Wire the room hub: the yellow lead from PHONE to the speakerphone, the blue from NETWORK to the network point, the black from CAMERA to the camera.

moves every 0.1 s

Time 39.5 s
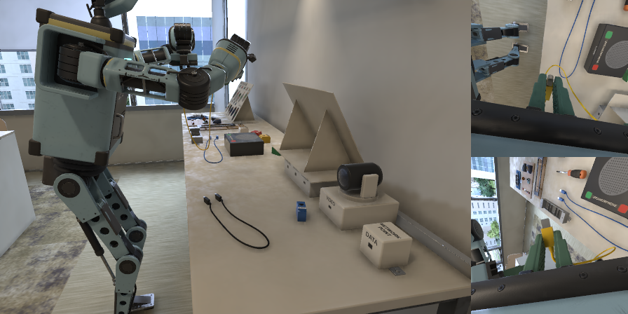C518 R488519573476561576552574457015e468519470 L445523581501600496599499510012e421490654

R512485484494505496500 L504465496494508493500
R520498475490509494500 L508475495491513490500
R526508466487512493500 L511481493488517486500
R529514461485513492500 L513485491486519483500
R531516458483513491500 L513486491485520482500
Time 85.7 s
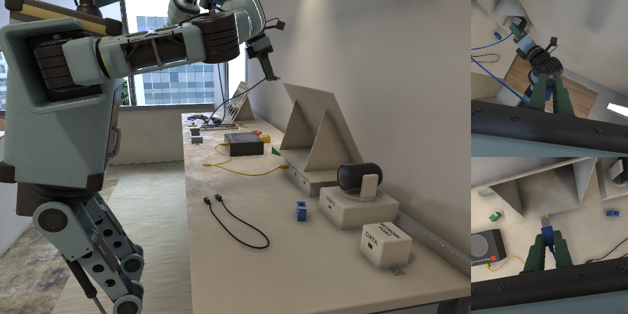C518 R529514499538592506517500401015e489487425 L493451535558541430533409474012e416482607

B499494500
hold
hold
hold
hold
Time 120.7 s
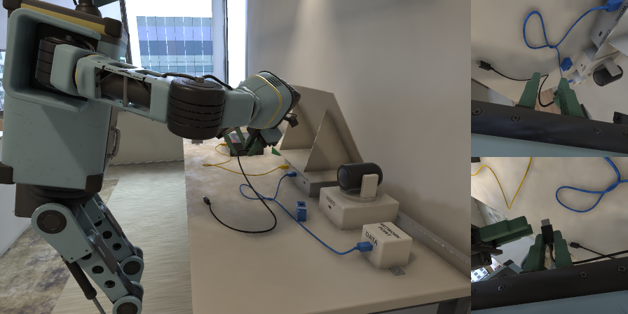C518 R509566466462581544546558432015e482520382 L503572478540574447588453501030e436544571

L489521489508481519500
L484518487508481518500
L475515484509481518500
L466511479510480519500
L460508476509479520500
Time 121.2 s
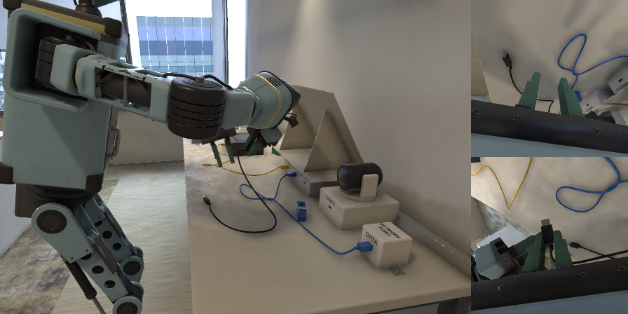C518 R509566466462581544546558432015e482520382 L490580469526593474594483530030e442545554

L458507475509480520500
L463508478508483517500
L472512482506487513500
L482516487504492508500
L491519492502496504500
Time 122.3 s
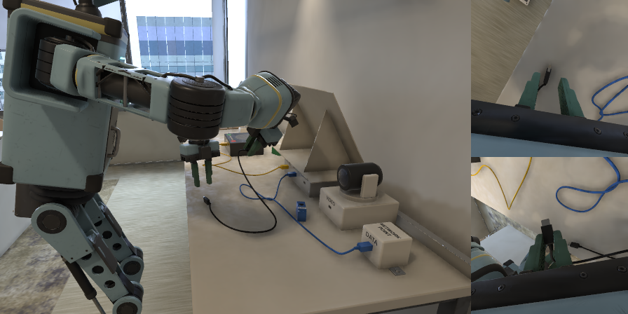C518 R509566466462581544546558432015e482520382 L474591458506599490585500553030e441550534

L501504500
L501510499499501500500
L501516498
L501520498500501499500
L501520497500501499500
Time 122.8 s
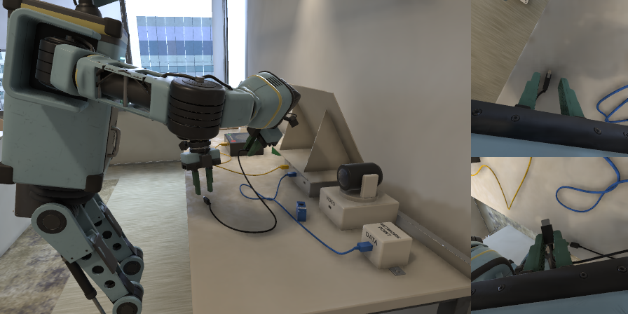C518 R509566466462581544546558432015e482520382 L474599458506599489586500552030e440552534

L501517498
L501512498
L501508499
L500504499
hold
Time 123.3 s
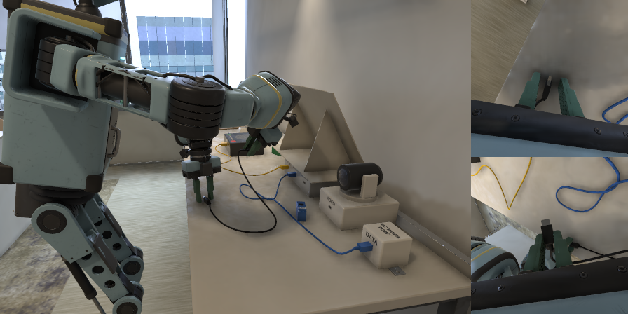C518 R509566466462581544546558432015e482520382 L475604457507599489586500552030e438553533

hold
L500500500500500500470
hold
hold
hold
hold
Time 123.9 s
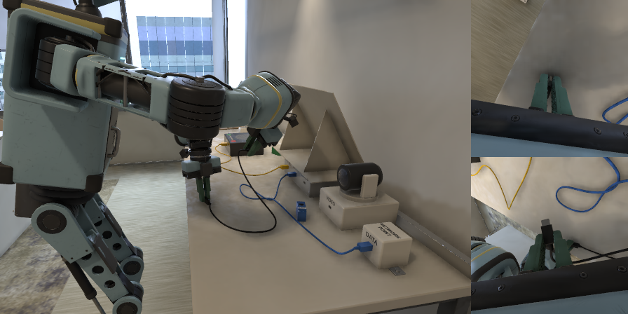C518 R509566466462581544546558432015e482520382 L475604457507599489586500552008e438553533

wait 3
L500496501
L499490501
L499482502
L499474502
R500499500 L498466503e510487505
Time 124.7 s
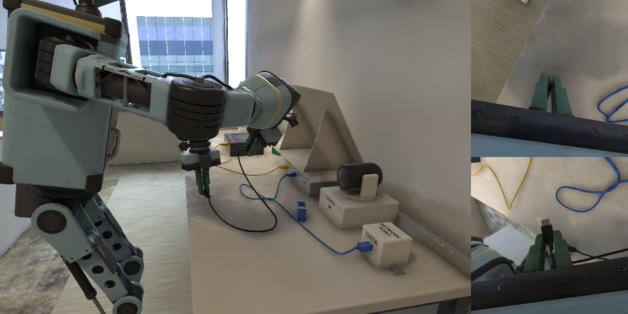C518 R509566466462581544546558432015e482520382 L474596458507599489586500552008e440552534

R500498500 L497460502
R500497500 L498456501
R501496500500501500500 L498453500500501500500e517471503
R503493500500502498500 L498452502500502497500e523457511
R507489499499503495500 L499452504500505494500e522451516
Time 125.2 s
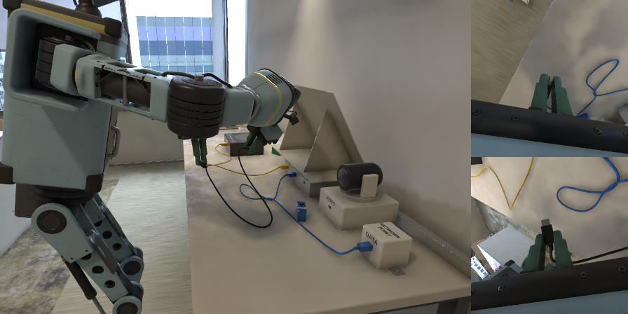C518 R510564466464582544545557432015e482519382 L473572458509599488586498551008e448537537

R514483497498506491500 L501453508499509489500e516459519
R520477495497509487500 L503453511498514484500e509469521
R524473494496510485500 L504453514498517480500e505475525
R527469494496511483500 L505451515498518477500e503475528
R528469493496512482500 L505452515498519477500e500476530
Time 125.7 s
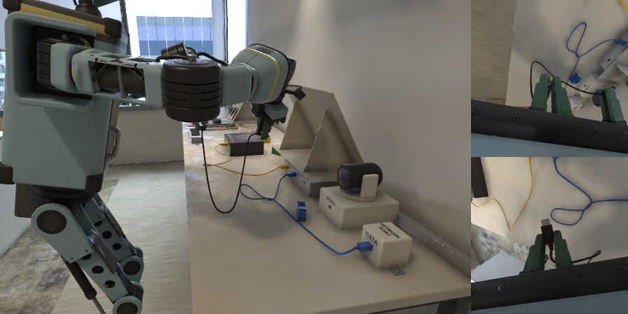C518 R521551463492590543545542421015e481510377 L475546465536591479591470527008e454519550

R528468492495513482500 L505451514498520476500
R528468492495513482500 L505451514498519476500
R528469492495512482500 L504451514497519476500
R529466491495512481500 L503448515497520475500e489492535
R530464491495513480500 L503446515498521474500e486495536
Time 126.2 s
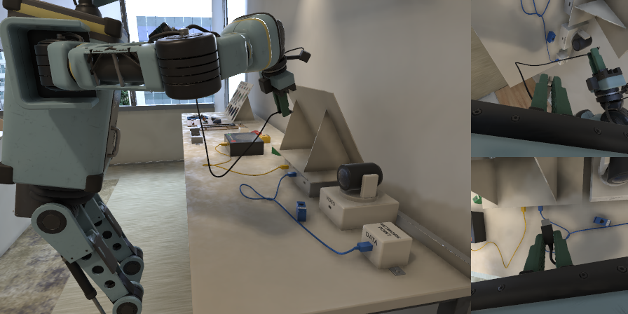C518 R536533459532589532536520409015e481501376 L477518473561567457573432498008e450510568

R528466491495513481500 L502449515498520475500
R526471492496512483500 L503453514497518477500
R521486495496510488500 L506468512498515482500
R515502498496507493500 L510483510498511486500
R508522501497504498500 L516501509499507492500
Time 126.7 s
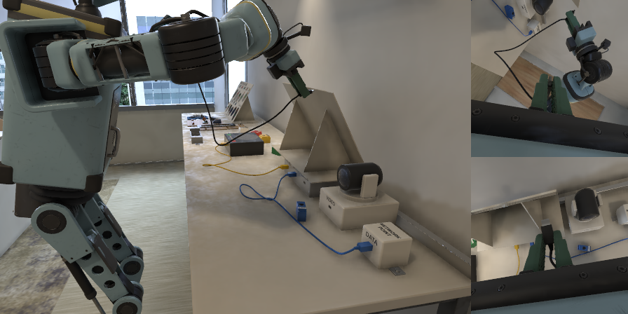C518 R548523455559579515520504402015e482496379 L480498480565540435539410483008e441510584

R502538504497502503500 L519516508499503497500
R499547506497500506500 L521525507499501499500
R497550507498500507500 L522528508
R497551508499500507500 L522528508
R497550508498500507500 L522528508
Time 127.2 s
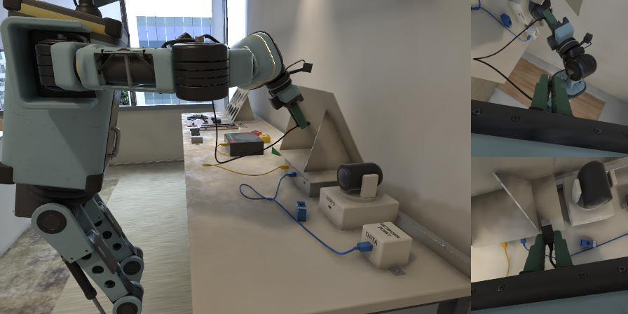C518 R548547459551585511518502402015e485505384 L491510484564538433536408483008e436520589

R497550507498500507500 L522528507
R497550507498500507500e503516514 L522528507
R497545507498500506500 L520526507
R497538506499500505500 L517522506
R497529504499500504500 L512516505
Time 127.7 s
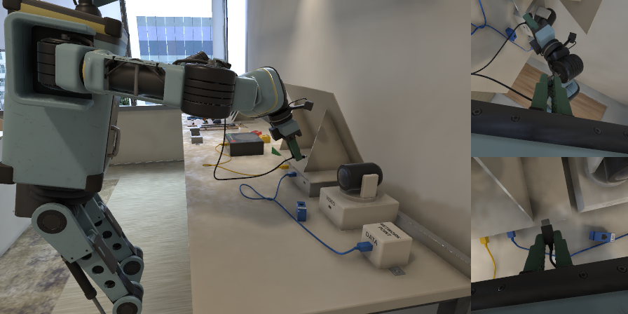C518 R547572462540591508518501402015e486514392 L503524487564538433536408483008e433527589

R499518502 L508510503
R500507501500500501500
R500502500
hold
hold
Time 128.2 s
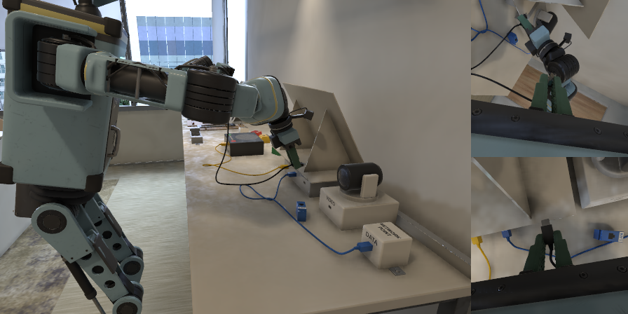C518 R547577463538592507517501402015e487516393 L505527488564538433536408483008e432528589

hold
hold
hold
hold
hold
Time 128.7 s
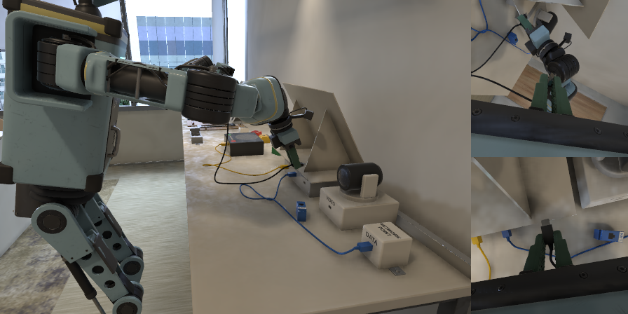C518 R547577463538592507517501402015e487516393 L505527488564538433536408483008e432528589

hold
hold
hold
hold
L500501500
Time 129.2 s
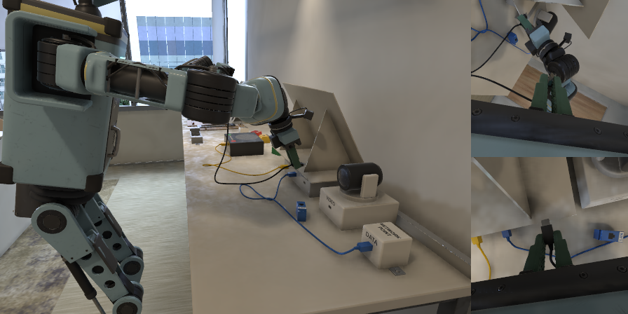C518 R547577463538592507517501402015e487516393 L505527488564538433536408483008e432528589

hold
R499502501
R498507504500499500500
R495515508
R493524512501499500500
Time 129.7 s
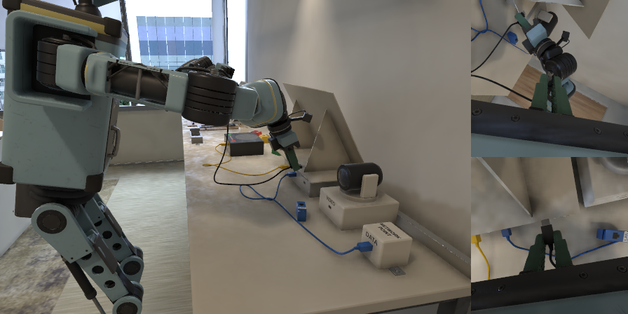C518 R546580465538592508518501402015e487518395 L505527488564538433536408483008e432528589

R492528515
R493529513501499500500
R495524511501499500500 L500499500
R498518507
R500511504
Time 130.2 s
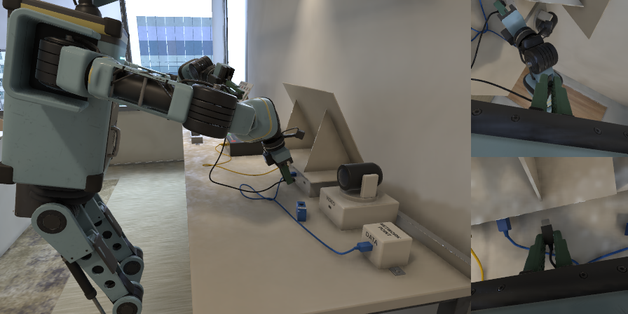C518 R543594471538592510520502402015e486525400 L505527488564538433536408483008e432528589

hold
hold
hold
hold
hold
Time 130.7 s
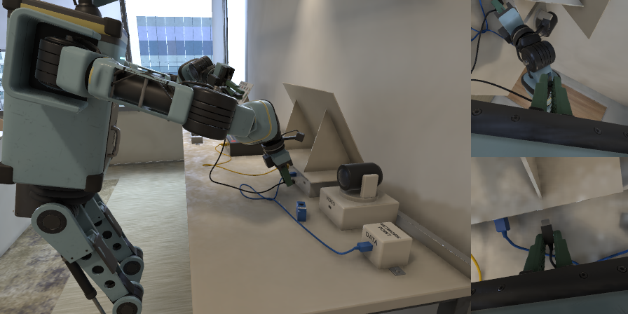C518 R543595471538592510520502402015e486525401 L505527488564538433536408483008e432528589

R500500500
hold
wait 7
R501500499
R504501498
R505501498
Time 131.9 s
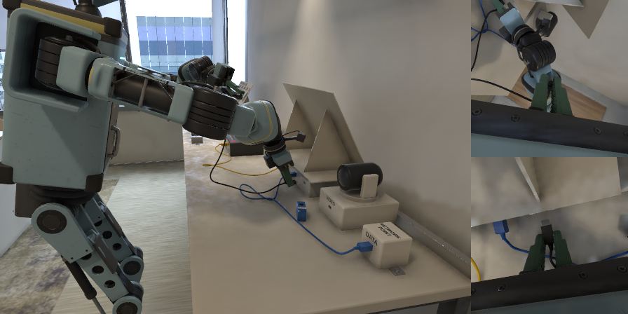C518 R544595471538592510519502402015e486525401 L505527488564538433536408483008e432528589

R505501498
R505501497
R505501497499500499500
R505500498
R506500500
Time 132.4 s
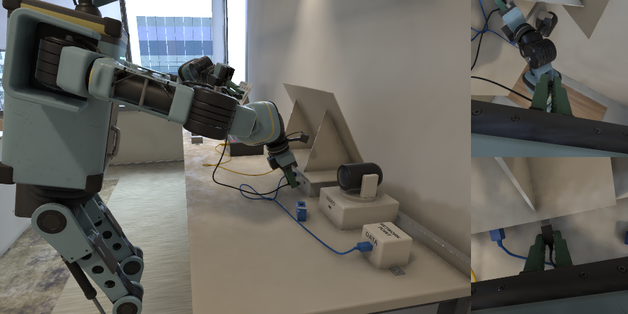C518 R547596470539592509520501402015e486526401 L505527488564538433536408483008e432528589

R506500501
R506500501
R506500501
R505500501
R505500501
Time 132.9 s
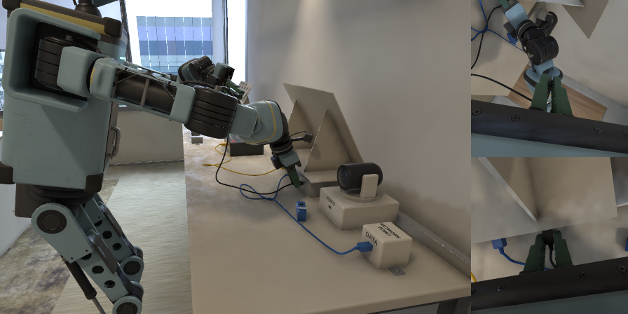C518 R549596470538592509520501402015e486526404 L504527488564538433536408483008e432528589

R507500501
R508500502
R509500502
R510500502
R512501502
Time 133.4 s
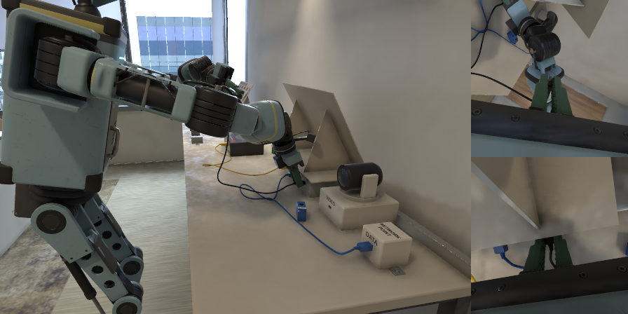C518 R551596470537592508519501402015e487526406 L504527488564538433536408483008e432528589

hold
R509500501
hold
hold
hold
R504501500
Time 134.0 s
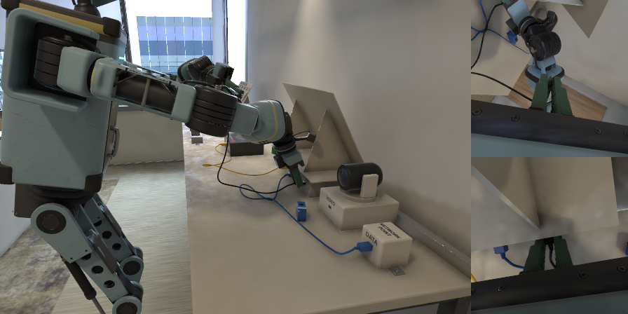C518 R551596470537593508519501402015e487526406 L504527488564538433536408483008e432528589

R499501500
R498501499
hold
hold
hold
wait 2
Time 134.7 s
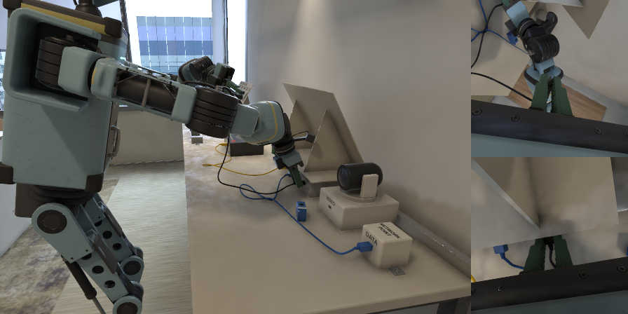C518 R551596470539592509520501402015e487526405 L505527488564538433536408483008e432528589

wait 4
R500500500500500500500
hold
hold
hold
R500500500500500500517
hold
hold
hold
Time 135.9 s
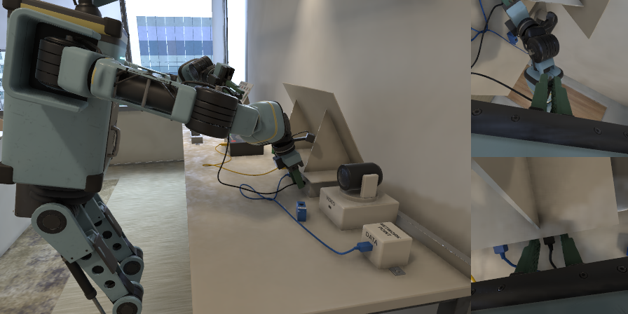C518 R551596470539592509519501402032e487526405 L505527488564538433536408483008e432528589

hold
R498497499
R496493499
R494486498500500501500
R491479499
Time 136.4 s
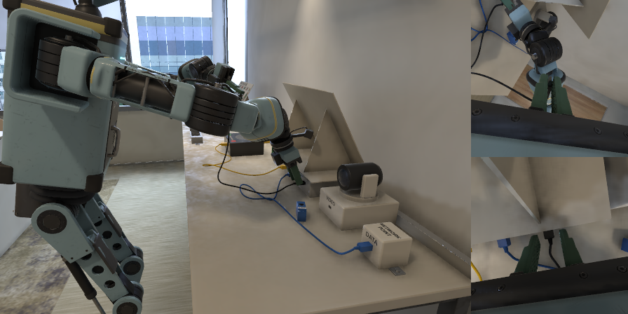C518 R549591470538592509520502402032e487524403 L505527488564538433536408483008e432528589

R489469499
R488461500500499500500 L501502500
R486455502502495501500 L505507502
R484452505505491503500 L511513504
R481450506509485505500 L518522506
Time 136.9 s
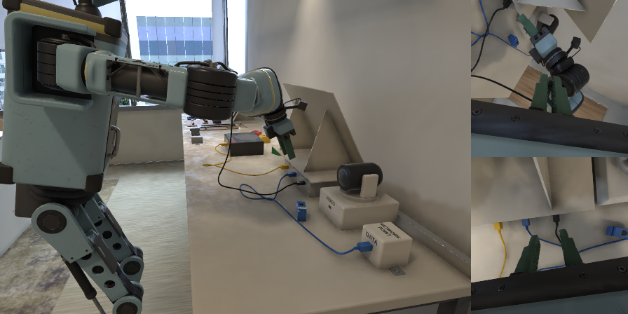C518 R541568471535592518529507405032e487514394 L508531489564538433536408483008e432529589

R478449507512479507500 L524531508501500501500
R475448508514475508500 L529537509
R473446509515472509500 L533540511501500501500
R474453509515474508500 L530538511
R478463510513478507500 L525531509
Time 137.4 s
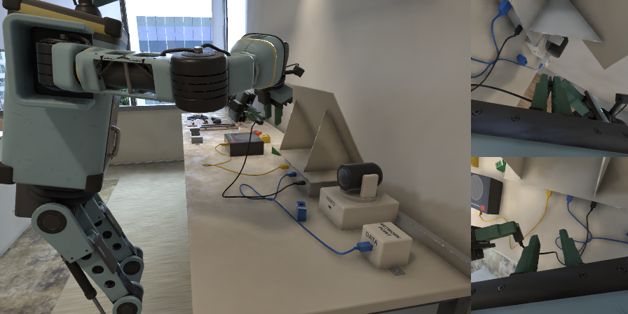C518 R527542475507586551565535432032e484508383 L524551494563540433537409481008e433532586

R483483513509484505500 L518522506501499500500
R489500516506490503500 L511513504
R494513517503495502500 L505506503
R497519515
R499517512 L500500500
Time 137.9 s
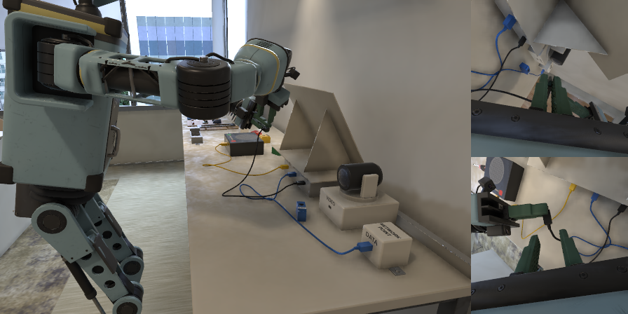C518 R523545483496582557571542444032e485512387 L528556496563540434537409481008e435533583

R500512508
R500506503
hold
hold
R501502504
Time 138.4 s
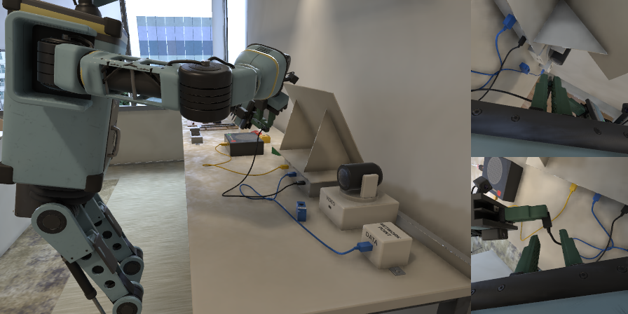C518 R523547485496582557571542444032e485513388 L528556496563540434537409481008e435533583

R502505507501500500500
R502509510
R501511512501501499500
R500513512
R499513510
